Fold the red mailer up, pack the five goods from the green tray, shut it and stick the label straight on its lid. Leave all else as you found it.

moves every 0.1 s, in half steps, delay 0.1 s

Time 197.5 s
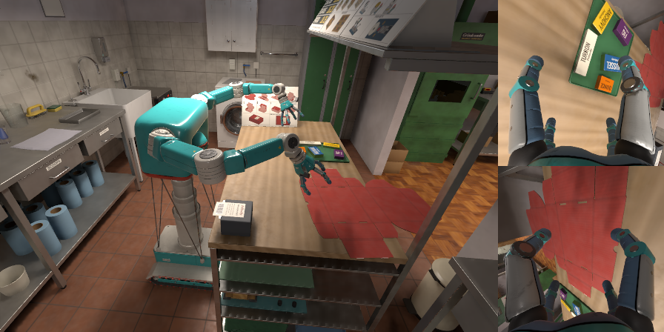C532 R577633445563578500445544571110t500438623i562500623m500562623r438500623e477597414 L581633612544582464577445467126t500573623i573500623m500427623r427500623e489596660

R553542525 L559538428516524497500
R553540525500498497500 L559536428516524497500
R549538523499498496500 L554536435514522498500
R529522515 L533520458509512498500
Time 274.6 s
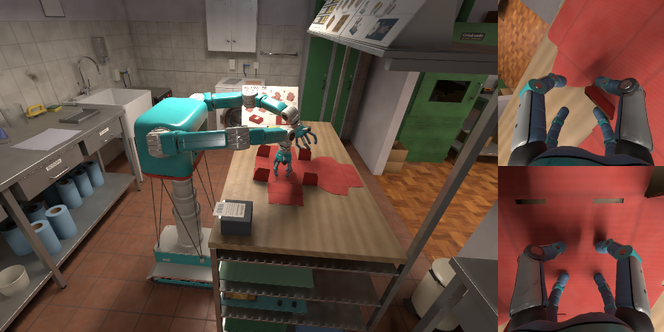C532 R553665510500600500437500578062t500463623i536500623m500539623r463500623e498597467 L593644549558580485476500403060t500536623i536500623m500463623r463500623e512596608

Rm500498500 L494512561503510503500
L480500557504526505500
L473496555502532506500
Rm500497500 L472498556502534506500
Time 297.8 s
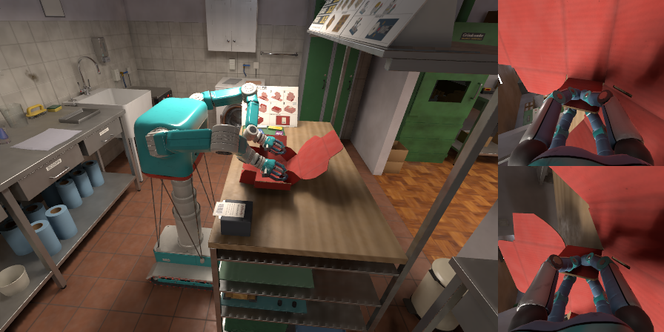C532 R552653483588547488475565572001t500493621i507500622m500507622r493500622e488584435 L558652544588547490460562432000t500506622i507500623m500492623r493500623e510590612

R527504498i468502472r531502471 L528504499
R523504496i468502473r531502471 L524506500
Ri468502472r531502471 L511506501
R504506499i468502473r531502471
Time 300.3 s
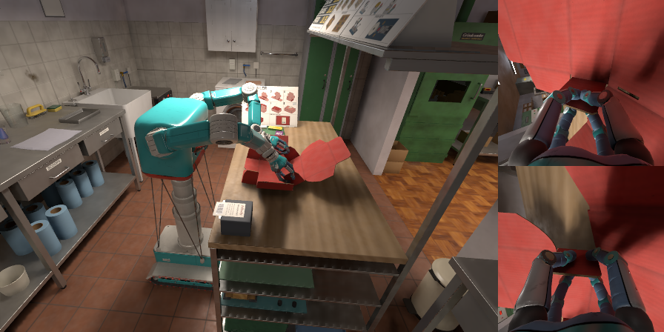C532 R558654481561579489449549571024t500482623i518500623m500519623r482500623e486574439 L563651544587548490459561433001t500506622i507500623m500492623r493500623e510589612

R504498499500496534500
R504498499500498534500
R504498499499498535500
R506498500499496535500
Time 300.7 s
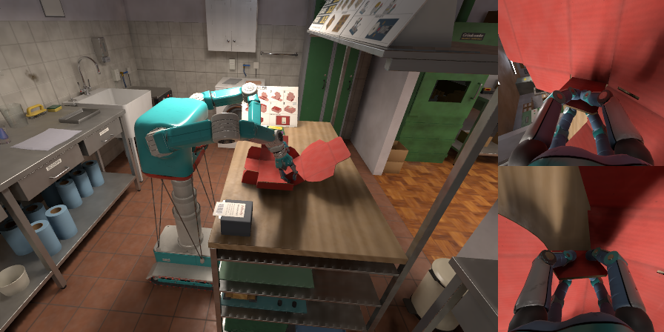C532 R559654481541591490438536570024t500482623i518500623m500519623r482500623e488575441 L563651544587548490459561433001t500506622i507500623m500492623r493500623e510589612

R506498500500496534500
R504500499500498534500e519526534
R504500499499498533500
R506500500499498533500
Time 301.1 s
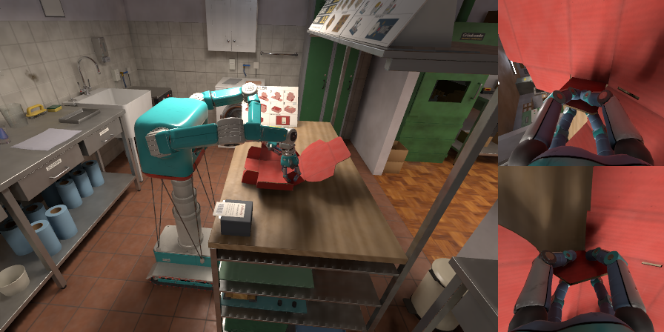C532 R560654481516598491430518569024t500482623i518500623m500519623r482500623e492581447 L563651544587548490459561433001t500506622i507500623m500492623r493500623e510589612

R504500499500498534500
R506500498499496533500
R503498500500498521500
R500498500499500508500
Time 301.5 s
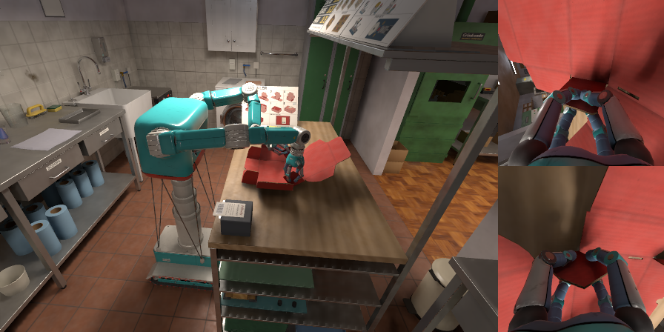C532 R560655481492599491426500567024t500482623i518500623m500519623r482500623e497591459 L563651544587548490459561433001t500506622i507500623m500492623r493500623e510589612

hold
hold
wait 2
R500496500
R498494501
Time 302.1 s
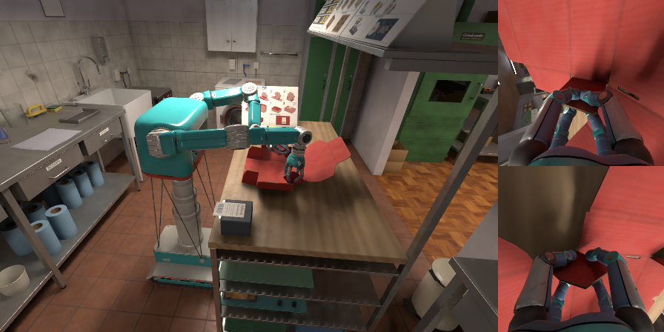C532 R560655480490599491426499568024t500482623i518500623m500519623r482500623e497593463 L563651544587548490459561433001t500506622i507500623m500492623r493500623e510589612

hold
hold
hold
Rt500505500i495500500m500495500r505500500
hold
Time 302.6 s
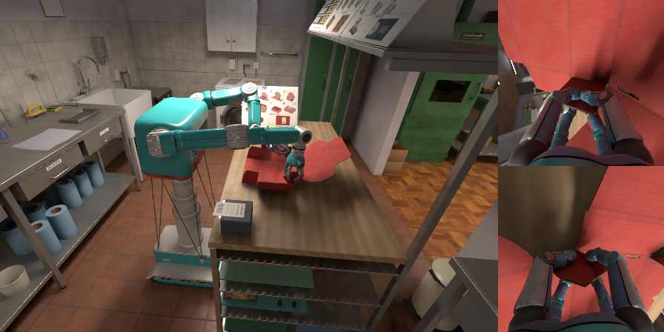C532 R560654481490599491426499568024t500482623i518500623m500519623r482500623e497593462 L563651544587548490459561433001t500506622i507500623m500492623r493500623e510589612

Ri494500500m500495500r505500500
Rt500505500i494500500m500494500r505500500
Rt500505500i494500500m500495500r505500500
Rt500505500i494500500m500494500r505500500
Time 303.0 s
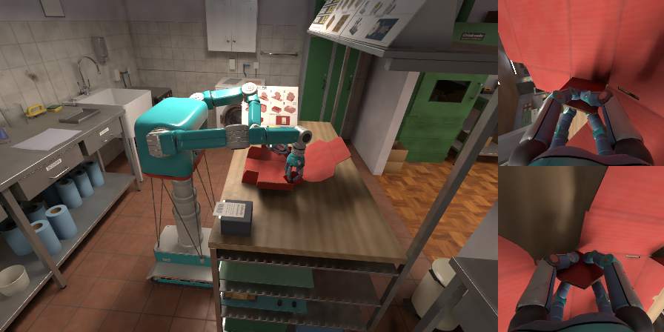C532 R560654481490599491426499568012t500487623i512500624m500513624r487500623e497593462 L563651544587548490459561433001t500506622i507500623m500492623r493500623e510589612

Rt500500499i494500500r505500500
Rt500499499i493500499m500499499r506500500
Rt500503499i496500498m500495498r503500499
Rt500514493i482500487m500481488r516500489
Rt500523486i470500475m500469477r528500477
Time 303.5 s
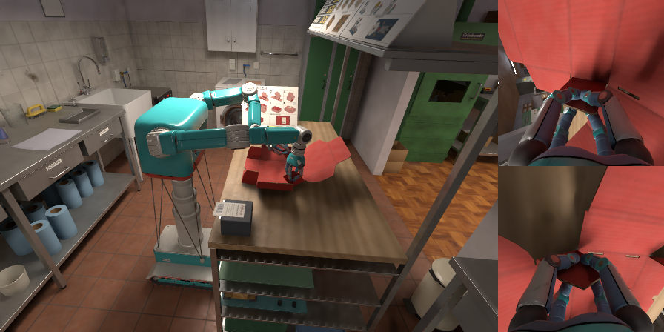C532 R560654481490599491426499568010t500488623i508500625m500511624r491500624e497593462 L563651544587548490459561433001t500506622i507500623m500492623r493500623e510589612

Rt500526481i465500467m500464469r533500469
Rt500524482i466500468
R499498498i466500469r532500471
hold
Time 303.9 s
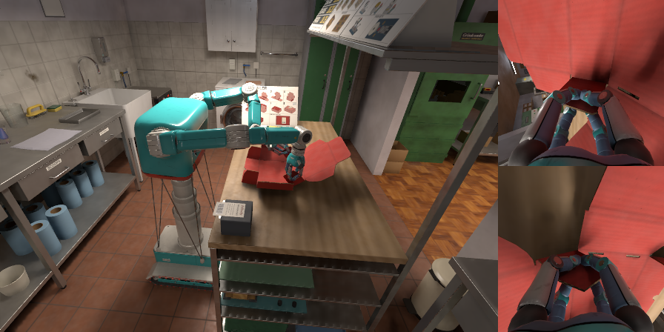C532 R560654481490599491426499568004t500492622i506500623m500509623r493500622e497593462 L563651544587548490459561432001t500506622i507500623m500492623r493500623e510589612

hold
hold
hold
Lt500483489i477500483m500525482r525500482
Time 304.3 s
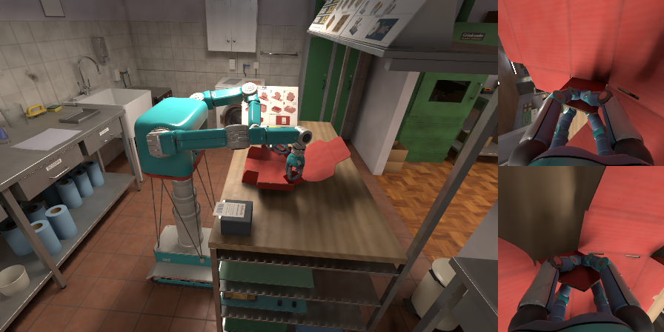C532 R560655481490599491427499568003t500492622i506500623m500509623r493500622e497593462 L563651544587548490459561432001t500506622i507500623m500492623r493500623e510589612

Lt500496498i494500497m500507497r507500497
Lt500501500i501500500m500499500r499500500
Lt500502500i502500500m500498500r498500500
R500498500 Lt500503499i503500499m500497499r497500499
Lt500505499i505500499m500496499r494500499
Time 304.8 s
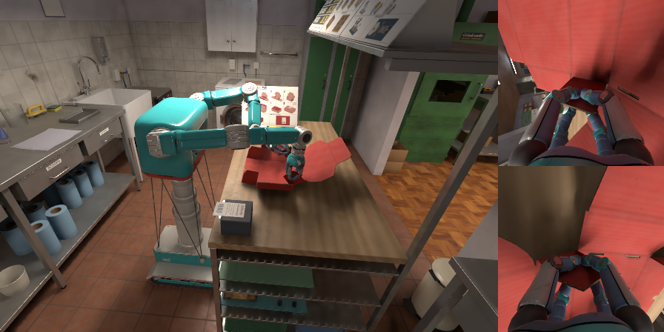C532 R560655481490599491427499568003t500492622i506500623m500509623r493500622e497593462 L563651544587548490459561432005t500508623i510500624m500490624r491500624e510589612

Lt500516500i515500499m500486499r484500499
Lt500526500i521500500m500478499r475500499
Lt500519500m500482500r481500500
Lt500509501i511500501m500489501r489500501
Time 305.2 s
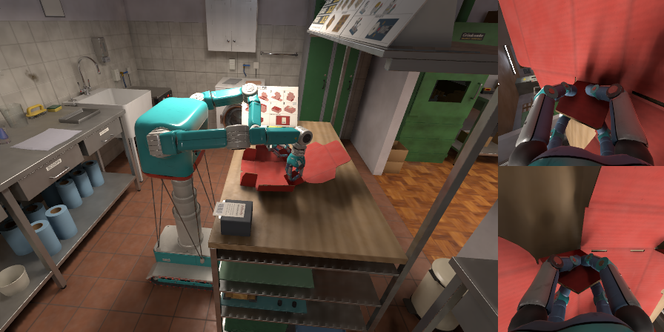C532 R560655480490599491426498568002t500492622i506500623m500508623r493500622e497593462 L563652544587549491459561433031t500523623i521500622m500479623r478500622e511590612

Lr497500501
hold
Lt500499500
hold
L490486501
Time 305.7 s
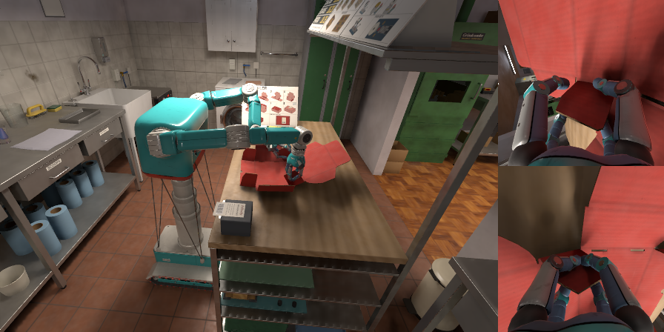C532 R560655481490599491426499568002t500492622i506500623m500508623r493500622e497593463 L563652544587549491459561433051t500532623i531500623m500468623r468500623e511590611

L469454503
L446428505501500502500
L425434504500498503500
R497496500500500494500 L413456506500498503500e487458503
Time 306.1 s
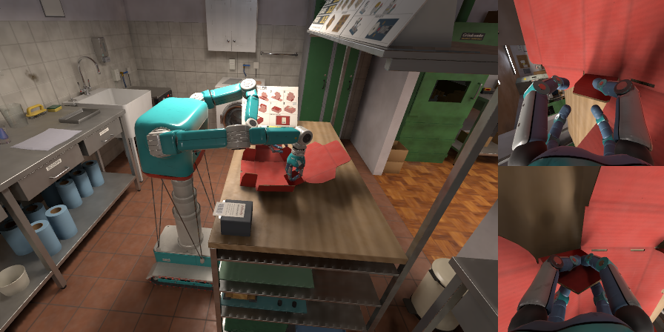C532 R560655481490599491426499568003t500492622i506500623m500508623r493500622e497593463 L555642545587549491458561433050t500532623i531500623m500468623r468500623e509584614

R493498501500498484500 L416476507e490470495
R486496499500498476500 L421488507501500502500
R483498499502498469500e477448430 L416494507500500503500
R482500500503498463500e472446437 L405494506500498503500
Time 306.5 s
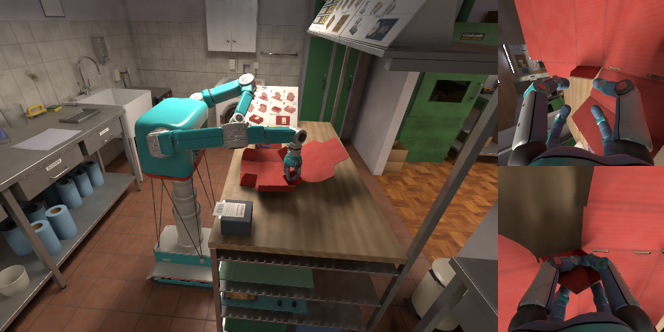C532 R559655481502600491426508567003t500492622i506500623m500508623r493500622e495588454 L536638546586551491457560433050t500532623i531500623m500468623r468500623e507577614

R477502501503500463500 L397494507500498503500
R477506501501498465500 L397494507500500503500e495478451
R483506502502498475500 L423494506e487466445
R490504501501498489500 L463496503501498502500
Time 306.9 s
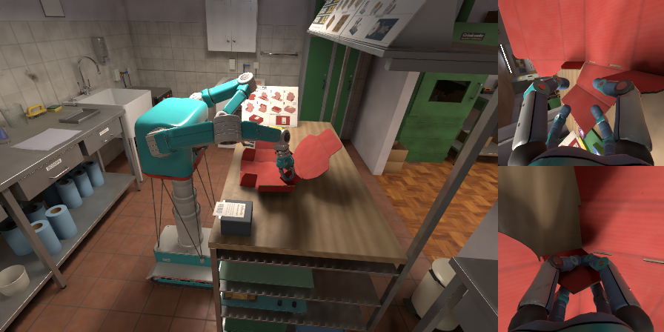C532 R555655481528596493430526567002t500492622i506500623m500508623r493500622e489577442 L515637548585552491456559433050t500532623i531500623m500468623r468500623e506574606

Rt500522483r532500470
hold
hold
hold
hold
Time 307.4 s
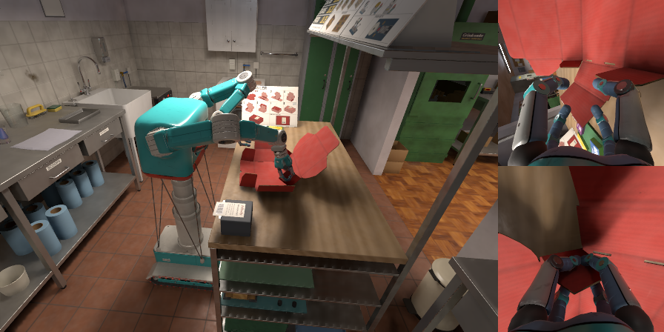C532 R555655481531595494430527566002t500492622i506500623m500508623r493500622e488576441 L512637548584553492456559432050t500532623i531500623m500468623r468500623e505571602

L476514478500490503500e492496436
L458534460501480507500e483494385
L473552465501484504500e481498398
L498562489e485504434
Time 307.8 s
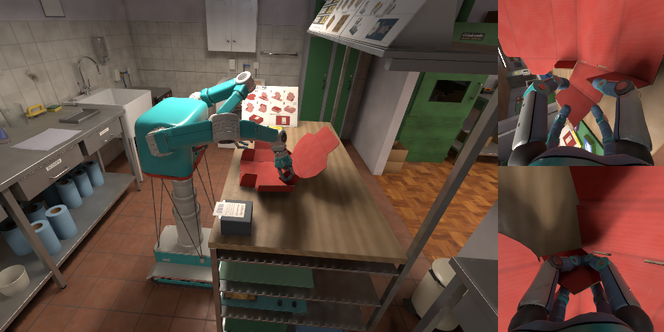C532 R555655481531595494430527566002t500492622i506500623m500508623r493500622e488576441 L508641544583555499460559430050t500532623i531500623m500468623r468500623e503570590

L507550502e495508467
L506528500
L503512500
hold
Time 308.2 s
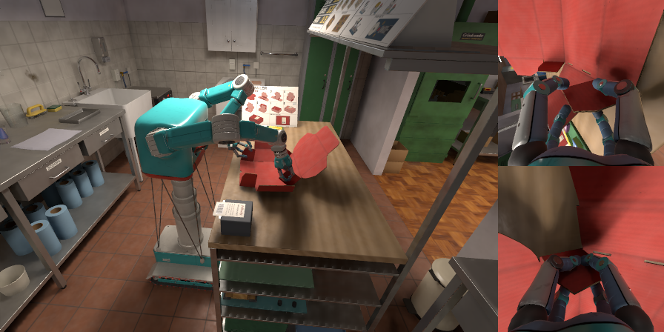C532 R555655481531595494430527566002t500492622i506500623m500508623r493500622e488576440 L508652543583555501462558428050t500532623i531500623m500468623r468500623e501572580

hold
hold
Lt500495500i495500500m500506500r505500500
hold
Lt500495500i495500500m500506500r505500500
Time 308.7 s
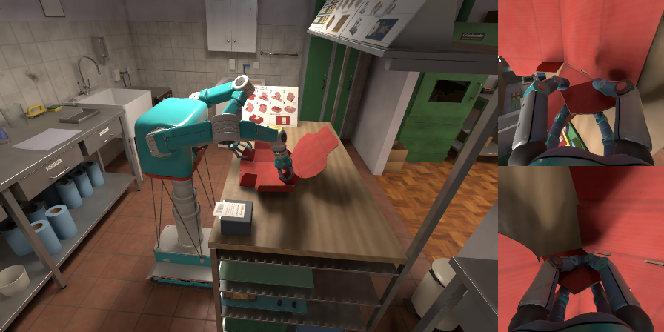C532 R555655481531595494430527566002t500492622i506500623m500508623r493500622e488576440 L509652543583555501462558428049t500531623i531500623m500469623r469500623e502573580

Lt500495500i495500500m500506500r505500500
Rt500522485m501466471 Lt500495500i495500500m500506500r505500500
Lt500495500i495500500m500506500r505500500
Lt500495500i494500500m500506500r506500500
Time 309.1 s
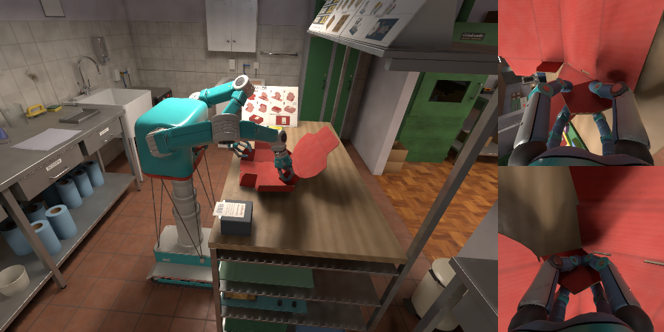C532 R555655481531595494430527566002t500492622i506500623m500508623r493500622e488576440 L508652543583556501462558428033t500523623i524500623m500477624r475500623e502573580

Lt500495500i494500500m500506500r506500500
Lt500495500i494500500m500506500r506500500
Lt500495500i494500500m500506500r506500500
Lt500495500i494500500m500506500r506500500
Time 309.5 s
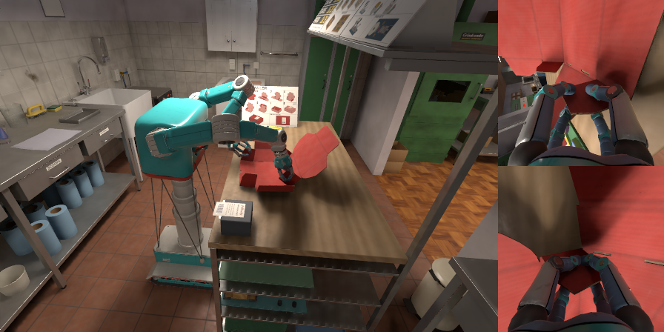C532 R555655481531595494430527566002t500492622i506500623m500508623r493500622e488576440 L508652543583556501462558428022t500518623i518500624m500483624r481500624e502573580

Lt500495500i494500500m500506500r506500500
Lt500495500i494500500m500507500r506500500
Lt500495500i494500499m500507499r506500499
Lt500495500i494500499m500507499r506500499
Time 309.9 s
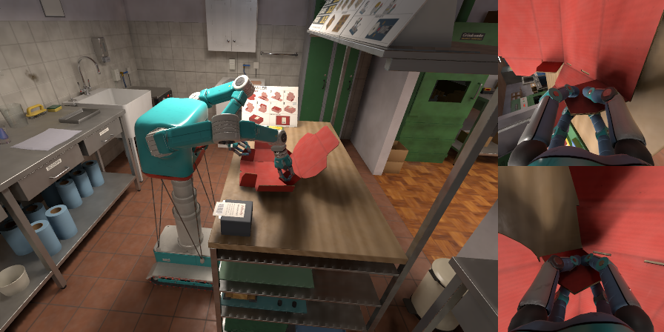C532 R555655481531595494430527566002t500492622i506500623m500508623r493500622e488576440 L509652543583556501462558428010t500512623i512500624m500489624r487500624e502573580

Lt500500499m500502499r506500500
Lt500498499i498500499m500504498r502500500
Lt500488493i484500490m500518489r514500491
Lt500479487i472500479m500530478r526500479
Lt500474481i465500469m500537467r533500469
Li467500470
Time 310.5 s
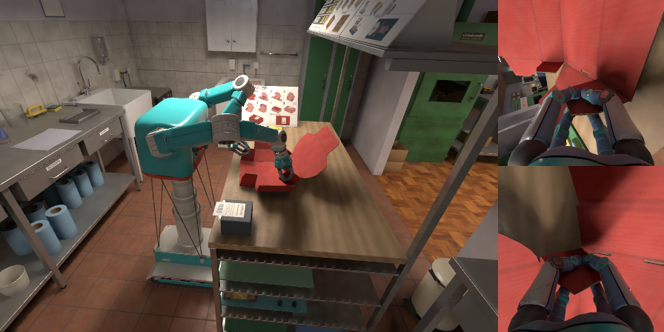C532 R555655481531595494430527566002t500492622i506500623m500508623r493500622e488576440 L509652543583555501462558428002t500508622i507500623m500493623r494500622e502573580

Lr531500472
Lm500535468
hold
Rt500522484m501467471r533500469
R502500499 L505494503501502510500
R505498496 L521490506501504523500
R505496496 L532486509501504531500
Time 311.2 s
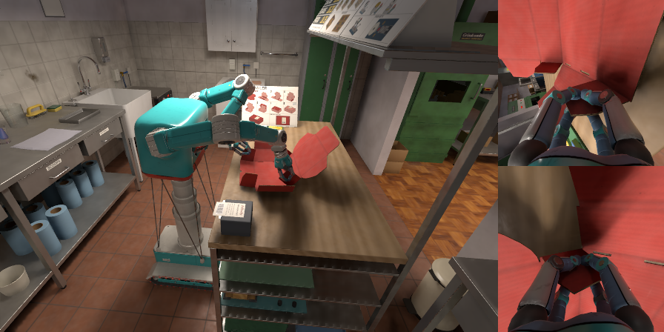C532 R555655481531595494430527566002t500492622i506500623m500508623r493500622e488576440 L510652543580560500458556429001t500508622i507500623m500493623r494500622e502572582

L536486508500504534500
L535488507502506533500
L535490507502506533500
Rm501466471 L536492506500506534500
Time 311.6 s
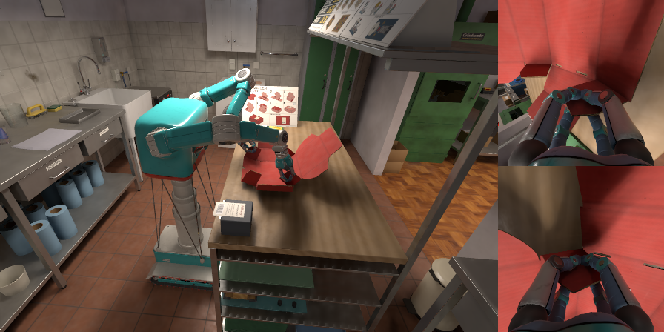C532 R556655480530595494430527567003t500492623i506500623m500508623r494500622e488577440 L517650545563578498443545431001t500508622i507500622m500493623r493500622e503568601

Rm501466471 L536496506500504534500
Rt501522483m501466471 L538500504502504533500
Rm501466471 L539502503502506533500
Rm501466471 L537506503502504533500
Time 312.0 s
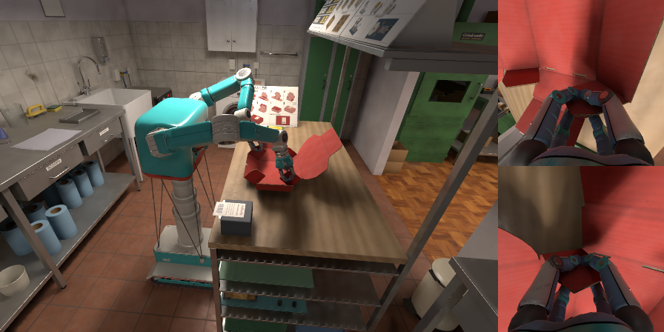C532 R556655480531595494431527567003t500492623i506500623m500508623r494500622e488577440 L525650546541591497430529434001t500507622i507500622m500493623r493500622e503569612

R498500501m501466471r532501470 L530508501503500534500
R497502503499498496500t501523483m501466471 L526512499505500533500e512524490
R494504502499498493500t501523483m501466471 L526514499505500533500
R491504502499498490500t501523483m502466471 L523516499505498533500
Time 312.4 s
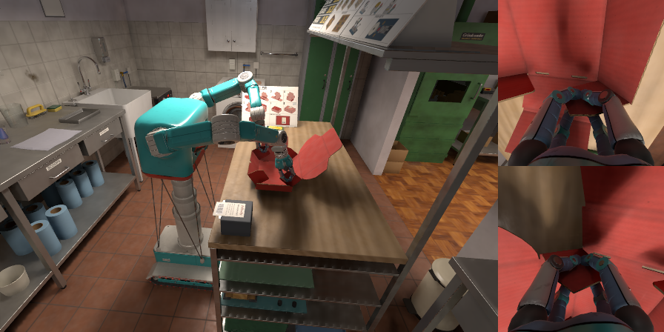C532 R555655480533594494432528567003t500492623i506500623m500508623r494500622e488576440 L531651545516599498424511436001t500507622i507500622m500493623r493500622e505574613

R490504501500498487500t501523483m502466471 L521518500505498533500
R489506502498498486500t501523483m502466471 L521520500505500533500
R489506502498496486500t501523483m502466471 L518522500505500533500
R489506502500496487500t501523483m502466471 L517524501503500531500t500477483r531500471
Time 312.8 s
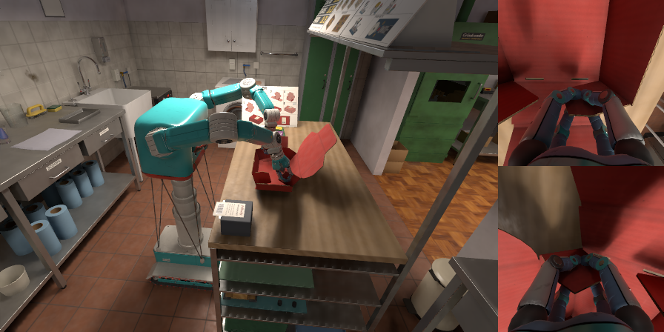C532 R554656480543590494435535567003t500492622i506500623m500508623r494500622e486574438 L535654545487599500424491435001t500507622i507500622m500493623r493500622e510584607

R489506502501498489500t501523483m502466471 L516526500505500533500
R490506504499498490500t501522483m502467471 L513526500505500533500
R493504504499498493500t501522483m502467471 L511526501505502533500
R493504504499498496500t501522484m502467471 L507524502504502526500
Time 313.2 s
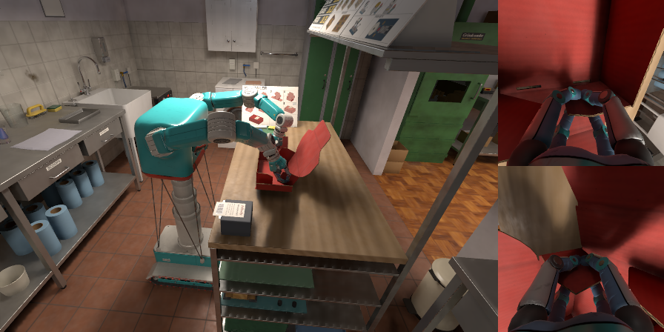C532 R553656480550587495437540567003t500492622i506500623m500508623r494500622e485573436 L538657544465594502428475435001t500507622i507500622m500493623r493500622e511592600

Rt501522484m502467471
Rt501522484m502467471 L500518500
Rt501522484m502466471
Rt501522484m502466471
R496506501500498494500t501522484m502466471 L499516498
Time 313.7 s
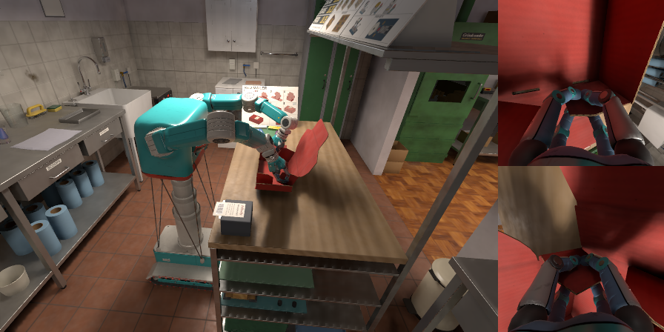C532 R552657480551586495438541567003t500492622i506500623m500508623r494500622e484573436 L539658545458591503430470435001t500507622i507500622m500493623r493500622e511597594

R489512499500498482500t501522484m502466471 L499516496
R483516499500498476500t501522484m502466471 L499514493
R483520499502498475500t501522484m502467471 L498514491
R486520499500498476500t501522484m502467471 L498514491
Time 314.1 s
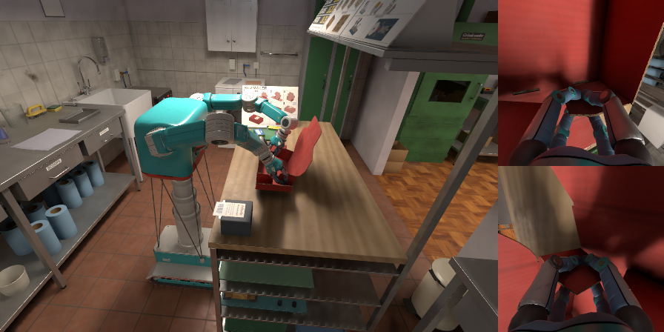C532 R551657480561579496443548567002t500492622i506500623m500508623r494500622e484574434 L539658544458591503430470435001t500507622i507500622m500493623r493500622e511597593

R489520499501498480500t501522484m502467471
R490520501503498485500t501522484i466501469m502467471e505526490
R492518499501498489500t501522484i466501469m502467471r532501469e506520498
R494516500500498494500t501521484i466501469m502467471r532501469
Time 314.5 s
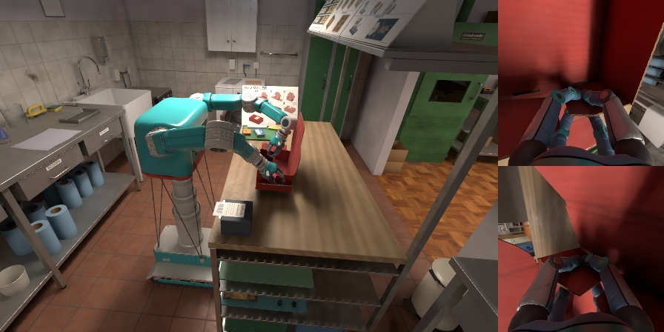C532 R548660480574568497451556567002t500492622i506500623m500508623r494500622e484579430 L539658544458591503430470435001t500507622i507500622m500493623r493500622e511598593

R497518500t501521484i466501469m502467471r532501469
R497518500502500499500t500523482m500466469r532500471
R497518500
hold
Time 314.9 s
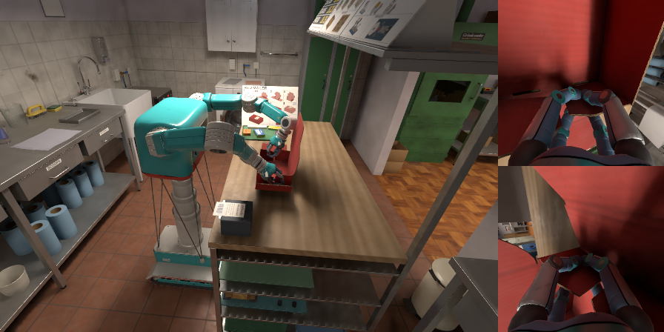C532 R548660480575566498452557567002t500493622i506500623m500508623r494500622e484580430 L539657544458591503430470436001t500507622i507500622m500493623r493500622e511598593

hold
L497504500501498489500t500487492i481500488m500521487r518500488
L497494503499498477500t500499500i499500500m500501500r501500500
L500490506499500472500t500501500i501500500m500499500r499500500
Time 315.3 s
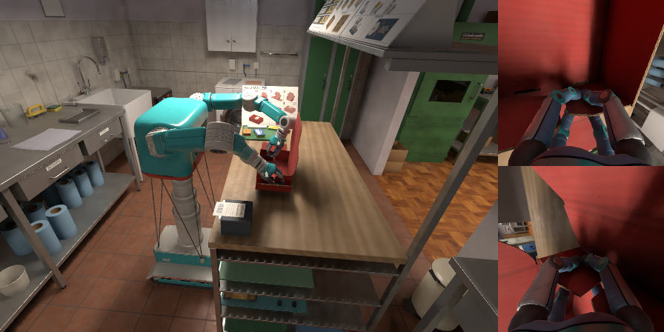C532 R548660480575566498452556567002t500493622i506500623m500508623r494500622e484580430 L539657544464593502428474435002t500508622i508500623m500493624r493500622e511596595

L501490507499500469500t500502500i502500500m500498500r497500500
L504492507498500470500t500503499i503500499m500497499r497500499
L508494506499500472500t500507499i507500499m500490499r492500500
L512496505499498472500t500515499i516500499m500483499r485500501
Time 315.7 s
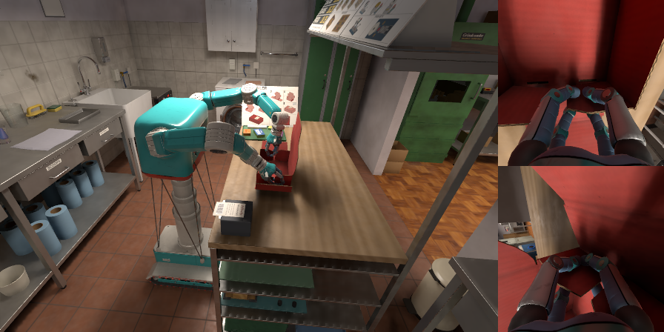C532 R548660480575567498452556567002t500493622i506500623m500508623r494500622e484579430 L540656545485599500424489436010t500514624i512500624m500490624r490500622e511588604

L514500504498500473500t500516499i517500499m500486500e493474517
L514500498499500480500t500510500i512500500m500491500
L512500492500500484500t500501500i504500500r495500500
L507500481i499500501
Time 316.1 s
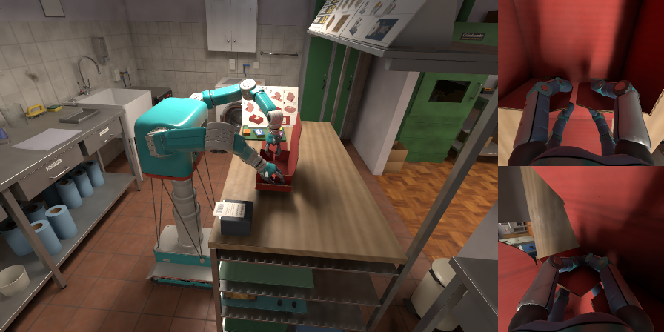C532 R548660480575567498452556567002t500493622i506500623m500508623r494500622e484579430 L544656545503600499424502435040t500528623i527500623m500476623r477500623e509583607

L501500470
L497500463
L497498466i499500500
L497498479
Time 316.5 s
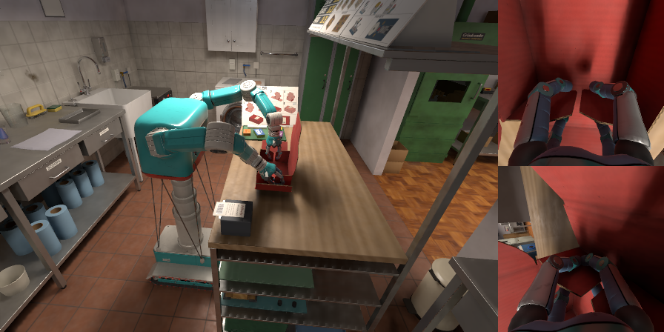C532 R548660480575567498452556567002t500493622i506500623m500508623r494500622e484579430 L544656539505600499423503436038t500526623i526500623m500475623r475500623e509584603

L499492493
L501454507500500494500
L500414518498500489500
L497414542490500485500
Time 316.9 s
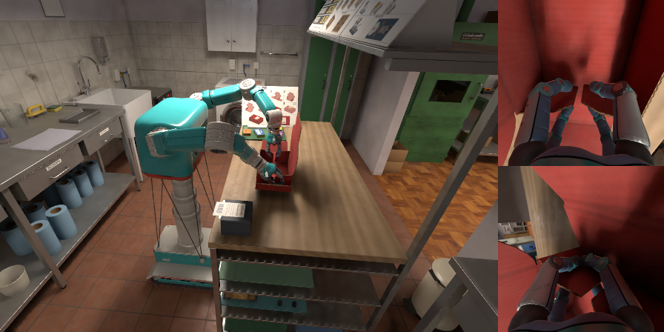C532 R548660480575567498452556567002t500493622i506500623m500508623r494500622e484579430 L544650538508600499424506436038t500526623i526500623m500475623r475500623e509582601

L495434568480500483500
L495452583473502481500
L495466589470502481500e453484636
L499480596471502485500
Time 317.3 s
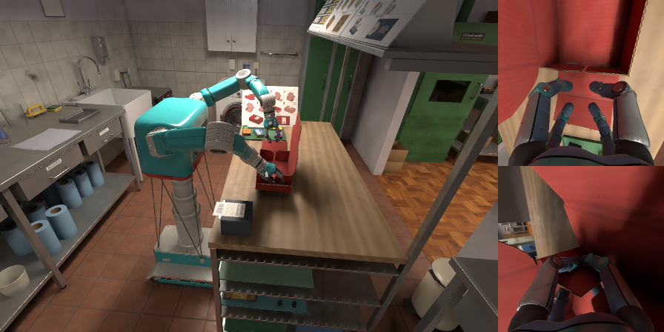C532 R548660480575567498452556567002t500493622i506500623m500508623r494500622e484579430 L543636553522596482424506435038t500526623i526500623m500475623r475500623e503572623

L504490602474502491500
L509504606476502497500
L513514607477504498500
L516518608479504500500
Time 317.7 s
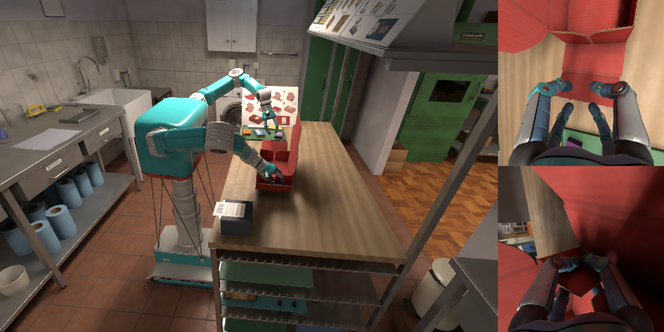C532 R548660480575567498452556567002t500493622i506500623m500508623r494500622e484579430 L544635575527589463423497436038t500526623i526500623m500475623r475500623e490576651

L515516600480504501500
L510508560487502500500
L503502519
hold
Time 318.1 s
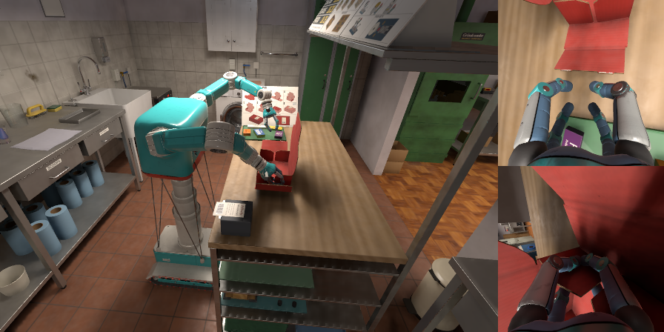C532 R548660480575567498452556567002t500493622i506500623m500508623r494500622e484579430 L547638592527584452422490438038t500526623i526500623m500475623r475500623e479583665

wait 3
L502500499
hold
L502500499
hold
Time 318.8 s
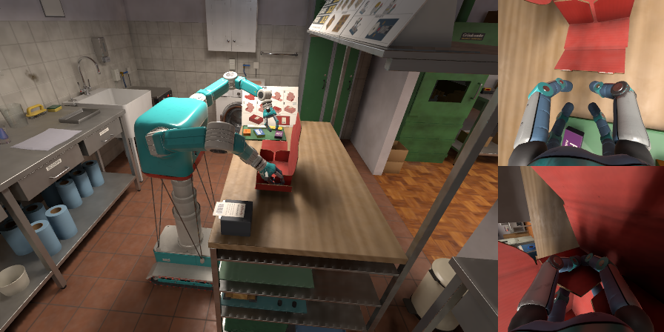C532 R548660480575567498452556567002t500493622i506500623m500508623r494500622e484579430 L547638592527584452422490438038t500526623i526500623m500475623r475500623e479583665

hold
L507538502507500505500t500504500i505500500m500495500r495500500e518504487
L515578503512502511500t500512500i512500500m500488500r488500500e536512474
L515588493513502512500r488500500e545524469
L510574481511502509500
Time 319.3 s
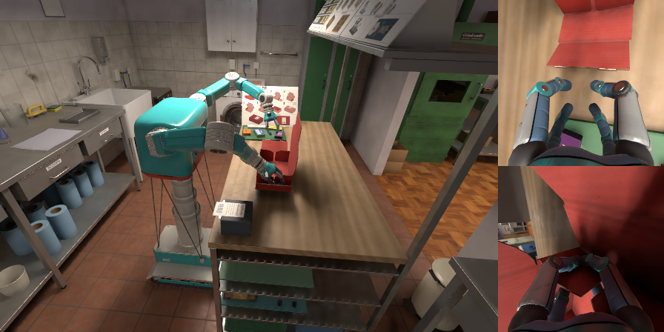C532 R548660480575567498452556567002t500493622i506500623m500508623r494500622e484580430 L549647592523587456422489438046t500530623i529500623m500471623r471500623e483584662

L505538475503502503500
L501502473493500498500
L498484473490500498500
L498480470490500498500
